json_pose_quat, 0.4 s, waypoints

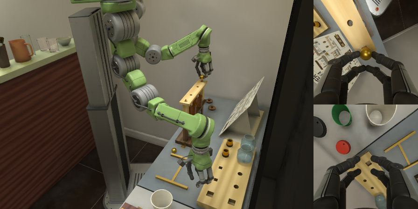R 369 -502 153, 0 0 -100, -48 88 0, 24, tips 19 -20 146, 18 20 147, -18 20 146, -18 -20 147. L 472 179 294, 6 4 -100, -57 82 0, 23, tips 18 19 146, 18 -20 147, -18 -6 142, -18 6 142. Base. Camera 277 -1140 878, -7 86 -51, 100 5 -6
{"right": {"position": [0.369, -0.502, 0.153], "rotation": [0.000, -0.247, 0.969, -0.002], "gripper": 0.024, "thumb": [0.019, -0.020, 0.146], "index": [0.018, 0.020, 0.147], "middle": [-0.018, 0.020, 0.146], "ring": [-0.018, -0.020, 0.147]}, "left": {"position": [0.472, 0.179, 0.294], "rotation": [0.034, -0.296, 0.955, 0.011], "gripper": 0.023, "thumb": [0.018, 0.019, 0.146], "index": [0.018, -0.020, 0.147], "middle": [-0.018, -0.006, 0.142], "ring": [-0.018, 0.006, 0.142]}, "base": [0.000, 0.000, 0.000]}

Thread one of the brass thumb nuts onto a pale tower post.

{"right": {"position": [0.370, -0.502, 0.153]}, "left": {"position": [0.473, 0.179, 0.292], "rotation": [0.034, -0.296, 0.954, 0.011], "gripper": 0.008, "thumb": [0.018, 0.005, 0.141], "index": [0.018, 0.001, 0.139], "middle": [-0.018, 0.000, 0.139], "ring": [-0.018, 0.001, 0.139]}}
